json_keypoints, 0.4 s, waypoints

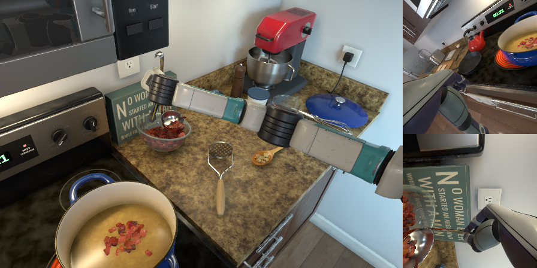R 634 -661 208, -34 -69 -64, 80 -57 19, 0, tips 14 43 121, 21 53 121, 4 46 121, -12 51 117, -29 49 106. L 499 146 235, 0 0 -100, -100 0 0, 93, tips 15 10 122, 21 -103 119, 4 -105 123, -13 -106 119, -28 -102 98. Camera 530 175 713, -4 -77 -63, -100 0 6
{"right": {"points": [674.5, -578.4, 284.7, 625.9, -655.5, 206.0, 642.0, -666.9, 209.8], "thumb": [14.4, 43.1, 121.5], "index": [20.8, 53.1, 120.6], "middle": [4.0, 46.3, 121.4], "ring": [-12.2, 50.5, 117.4], "little": [-29.4, 49.3, 106.1]}, "left": {"points": [499.4, 146.4, 355.2, 442.7, 146.3, 235.3, 555.8, 146.4, 235.2], "thumb": [15.0, 9.7, 122.0], "index": [21.3, -103.4, 119.1], "middle": [4.0, -104.9, 122.9], "ring": [-12.6, -105.6, 119.4], "little": [-28.4, -101.5, 98.4]}}

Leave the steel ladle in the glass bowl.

{"right": {"points": [673.0, -583.1, 282.8, 623.8, -658.2, 202.6, 639.7, -669.9, 206.3], "thumb": [20.2, 74.3, 103.3], "index": [19.6, 32.4, 110.6], "middle": [5.7, 35.4, 114.9], "little": [-27.4, 48.3, 106.1]}, "left": {"points": [500.2, 146.0, 355.3, 443.5, 145.9, 235.3, 556.6, 145.9, 235.2]}}
